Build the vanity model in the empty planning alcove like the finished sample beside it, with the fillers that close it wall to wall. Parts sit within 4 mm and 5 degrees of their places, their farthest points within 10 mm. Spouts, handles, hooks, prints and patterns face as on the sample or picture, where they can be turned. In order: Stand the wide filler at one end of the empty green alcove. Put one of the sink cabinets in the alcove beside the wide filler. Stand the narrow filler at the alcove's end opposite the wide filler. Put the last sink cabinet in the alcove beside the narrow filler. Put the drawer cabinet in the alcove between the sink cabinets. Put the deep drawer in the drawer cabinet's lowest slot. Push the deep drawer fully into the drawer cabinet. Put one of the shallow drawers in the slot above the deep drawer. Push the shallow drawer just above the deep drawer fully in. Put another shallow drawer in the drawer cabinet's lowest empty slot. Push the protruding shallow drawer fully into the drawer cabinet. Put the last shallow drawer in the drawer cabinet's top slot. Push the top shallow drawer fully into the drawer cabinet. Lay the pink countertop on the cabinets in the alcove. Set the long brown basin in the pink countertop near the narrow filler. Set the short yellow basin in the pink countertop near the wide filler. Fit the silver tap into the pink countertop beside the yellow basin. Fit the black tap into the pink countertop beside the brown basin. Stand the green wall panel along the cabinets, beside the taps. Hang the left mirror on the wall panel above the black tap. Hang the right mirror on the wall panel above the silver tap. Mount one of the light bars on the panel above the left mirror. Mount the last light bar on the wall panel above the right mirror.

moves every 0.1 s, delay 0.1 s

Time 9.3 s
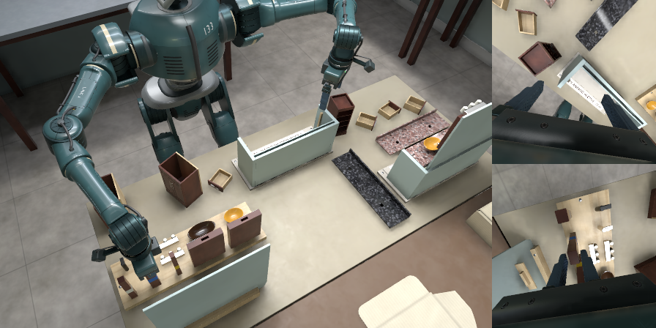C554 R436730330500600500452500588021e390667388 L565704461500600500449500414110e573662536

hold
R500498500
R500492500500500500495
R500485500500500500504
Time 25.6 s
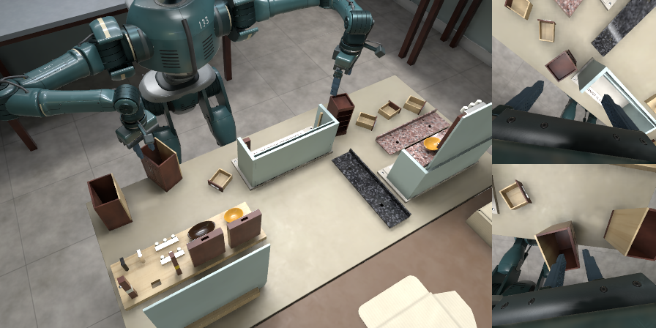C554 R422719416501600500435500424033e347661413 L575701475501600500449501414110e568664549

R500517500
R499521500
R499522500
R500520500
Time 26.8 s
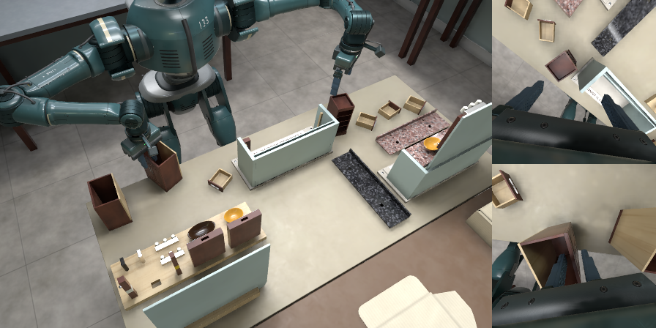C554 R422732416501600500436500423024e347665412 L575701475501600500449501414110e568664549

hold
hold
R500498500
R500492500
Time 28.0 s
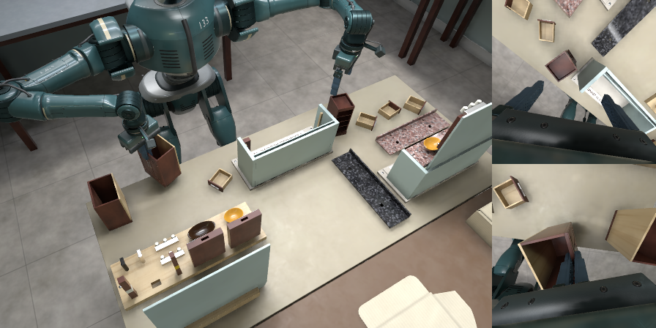C554 R422724416501600500436500423005e347662412 L575701475501600500449501414110e568664549

hold
R505499505500506499500
R512499512500514499500
R520499521500523500500
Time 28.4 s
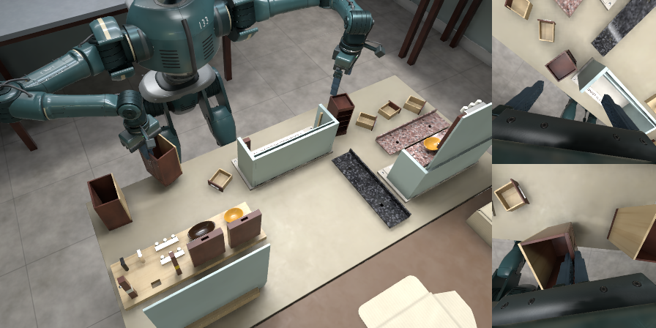C554 R423724418501600499431500428005e347662412 L575701475501600500449501414110e568664549

R527499528501531500500
R532499531501536500500e548488478
R534499532501538500500
R536499532501539499500
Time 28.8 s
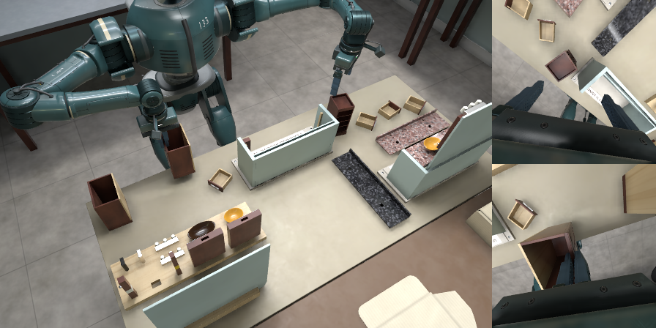C554 R435724430500600499406500467005e363659404 L575701475501600500449501414110e568664549

R537499531501540499500
R538498530500540499500
R539498528500540500500e562490499
R540499527501540499500e558492504
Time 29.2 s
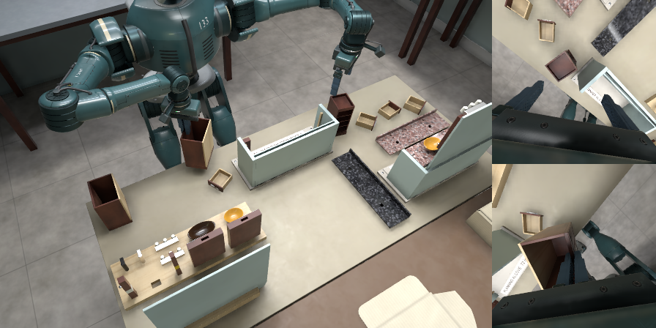C554 R451723443501600500403501525005e389655398 L575701475501600500449501414110e568664549

R542499526501540499500e557495509
R547498527500538499500e559496514
R552498527500535499500e559495520
R555498526500527499500e555499523
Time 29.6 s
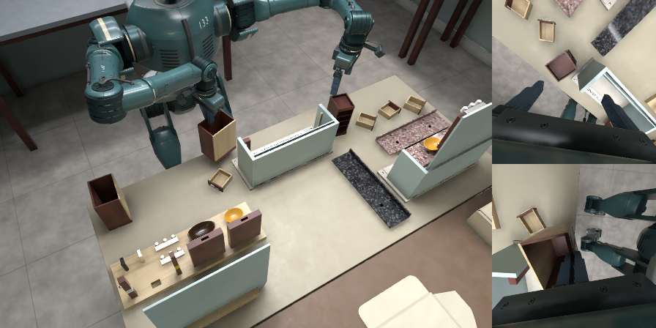C554 R470723455501600500432500573005e415652402 L575701475501600500449501414110e568664549

R556498522500519499500e551502526
R556499519500510499500
R554499513
R542500500
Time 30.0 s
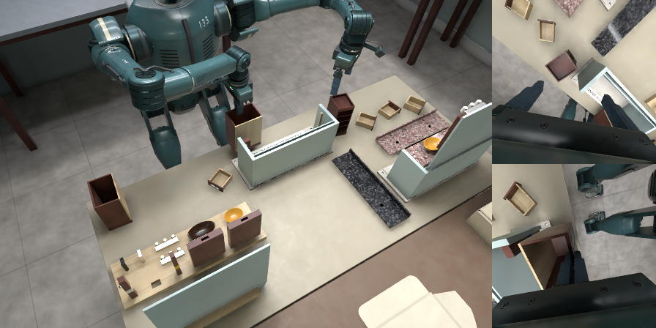C554 R494723465501600501452500588005e438653413 L575701475501600500449501414110e568664549

R530502485
R520504474
R514504470500500500500
R512505469
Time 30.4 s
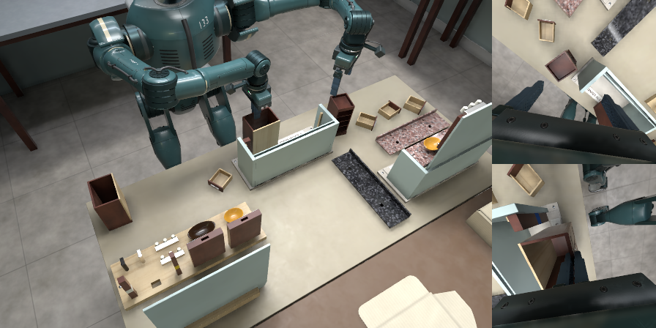C554 R507724459501600501451500587005e445656418 L575701475501600500449501414110e568664549

R511505470
R509504474
R507502480
R505501488
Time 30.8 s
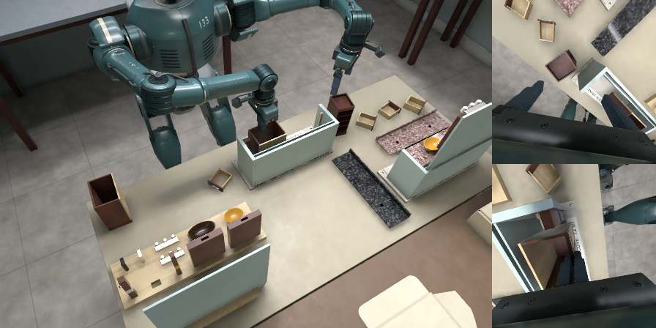C554 R511726447501600501452499588005e443659416 L575701475501600500449501414110e568664549

R502500495
hold
R500499500
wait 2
R499500498499500499500
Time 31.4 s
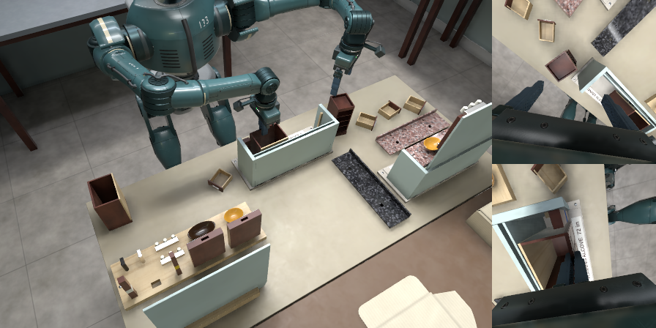C554 R512726445501600501452500588005e443660416 L575701475501600500449501414110e568664549

R498501496
R497501494
R498502495
R499503497
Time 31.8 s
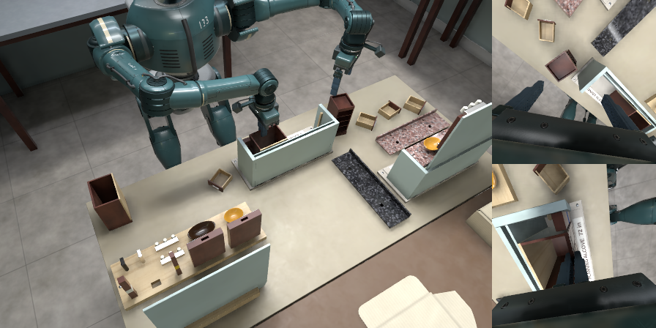C554 R512727443502600500452501588005e442660415 L575701475501600500449501414110e568664549

R499503499499500500500
R499503499
R499504499
hold
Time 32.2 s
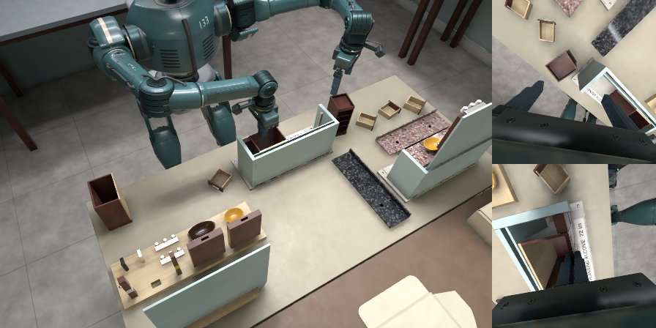C554 R511728443502600500452501587005e442660415 L575701475501600500449501414110e568664549

hold
hold
R500501499500500500514
hold
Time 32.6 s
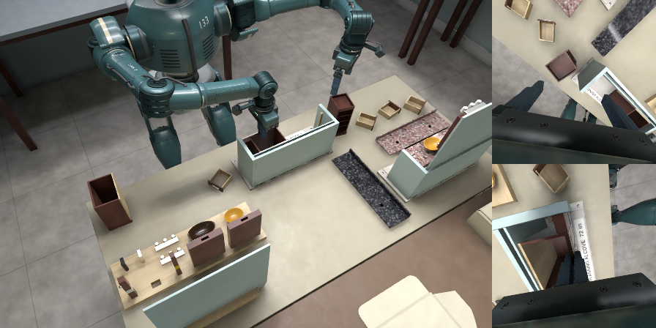C554 R511729443502600500452501587005e442661415 L575701475501600500449501414110e568664549

hold
hold
R500495500
R499485500
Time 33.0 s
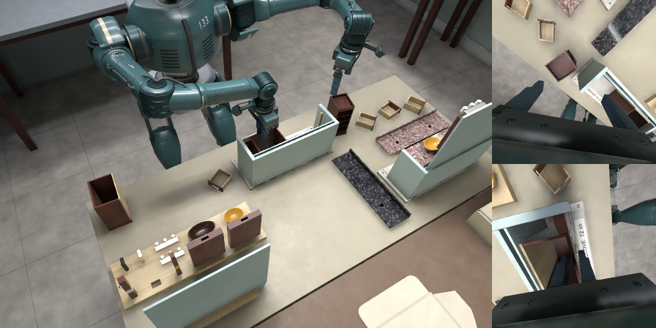C554 R511729443502600500452501587019e442661415 L575701475501600500449501414110e568664549

R497478497
R494476490499500500500
R487479477499500500522
R478484463
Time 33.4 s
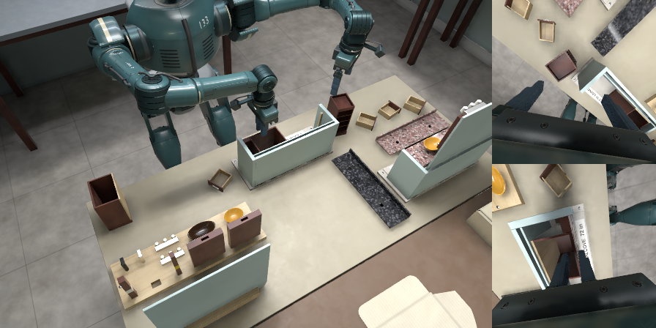C554 R510721441502600499452501587019e440656414 L575701475501600500449501414110e568664549

R472489453
R470491450
R470492449
R470494450
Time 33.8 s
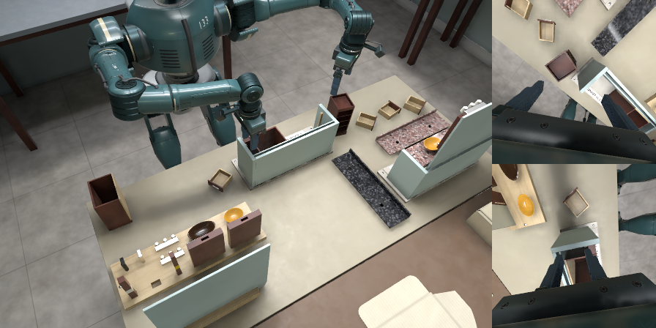C554 R499715422502600499452502587041e425654405 L575701475501600500449501414110e568664549

R469497449
R469499449500500501500
R470500449
R470500449e476502495
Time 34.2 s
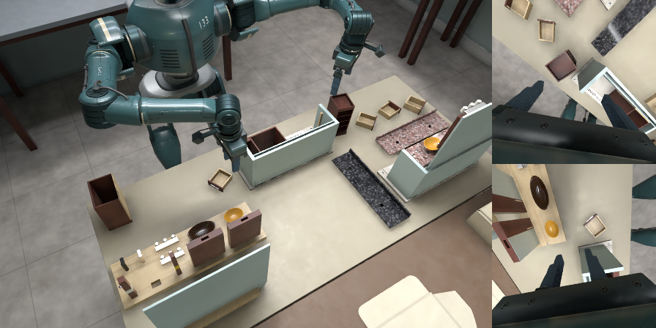C554 R486713400502600499451502587041e410655400 L575701475501600500449501414110e568664549

R470500449e478500497
R470500449500500500500
R470501450
R469503450
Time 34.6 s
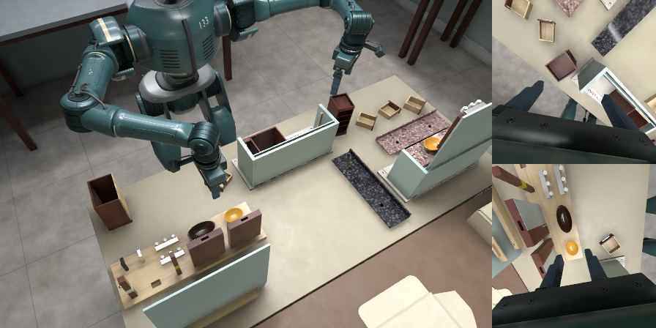C554 R473713377502600499451501587041e400656398 L575701475501600500449501414110e568664549

R470505449
R470506449
R471507451
R472508453500500501500
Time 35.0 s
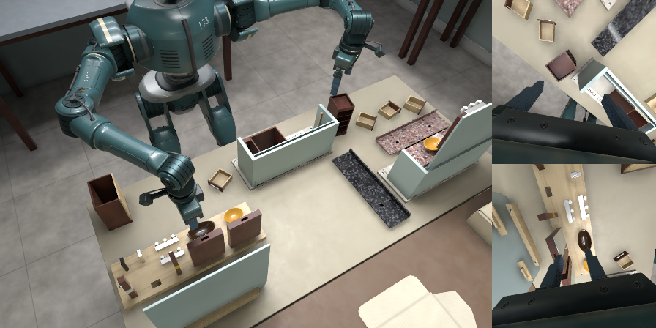C554 R460715355502600500452501587041e397660397 L575701475501600500449501414110e568664549

R477507461
R485505473
R492502484
R497501493
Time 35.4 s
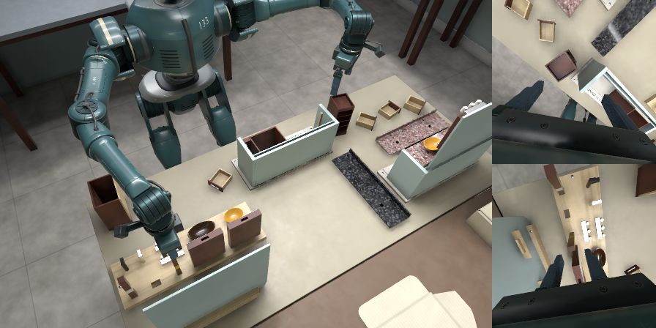C554 R450718338501600500452500588041e404663398 L575701475501600500449501414110e568664549

hold
hold
hold
R500500499
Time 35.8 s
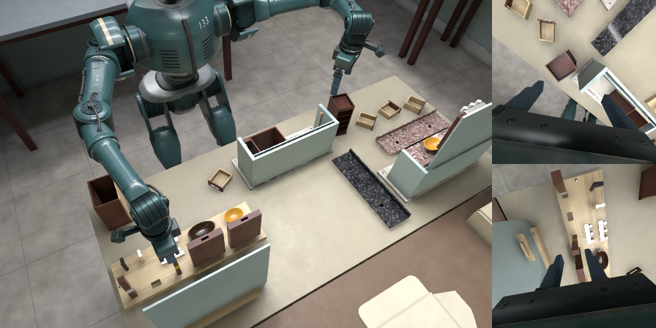C554 R449719336501600500451501587041e406664398 L575701475501600500449501414110e568664549

hold
hold
hold
R500509501
R499517502
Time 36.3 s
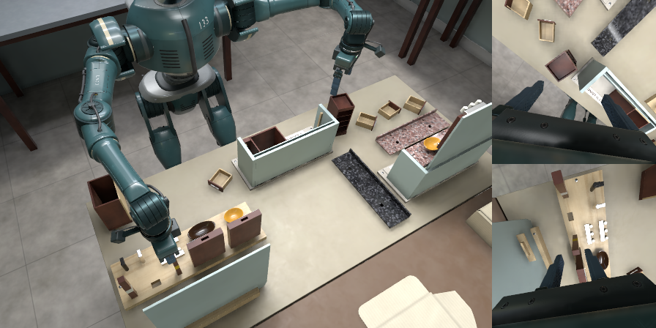C554 R449719336501600500452501587041e406664398 L575701475501600500449501414110e568664549

R499521501
R500519501
R501512501
R500504500
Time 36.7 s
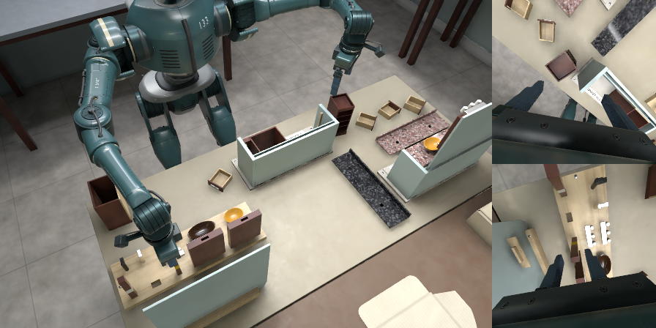C554 R449726337501600500452501587041e405668398 L575701475501600500449501414110e568664549

hold
hold
R500500500500500500470
hold
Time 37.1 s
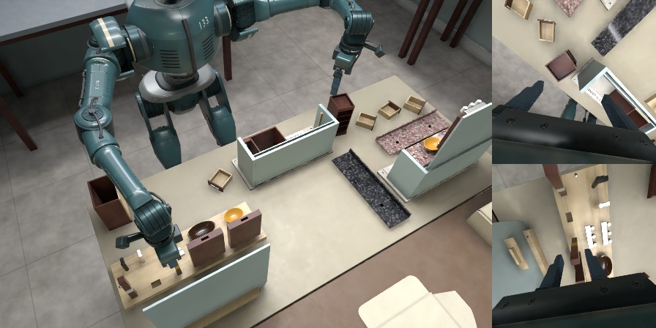C554 R449728337501600500452501587041e405668398 L575701475501600500449501414110e568664549

hold
hold
hold
hold
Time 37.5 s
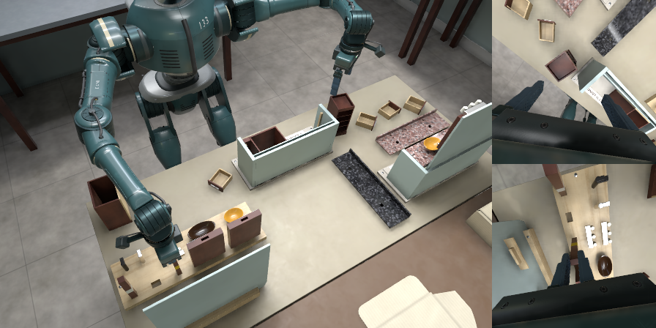C554 R449728337501600500452501587016e404668398 L575701475501600500449501414110e568664549

hold
R500499500500500500495
R500499500500500500504
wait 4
R500493500
